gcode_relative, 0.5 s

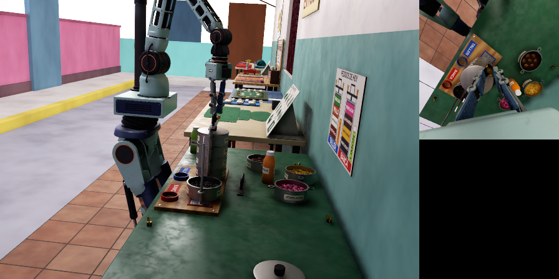R 328 -143 280, -1 1 -100, 59 81 0, 24. Base. Camera 496 -1684 548, -12 96 -25, 99 14 5

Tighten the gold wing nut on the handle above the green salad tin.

G91 G1 X0.3 Y0.7 Z-1.5 A0.0 B0.1 C5.5 S24.1
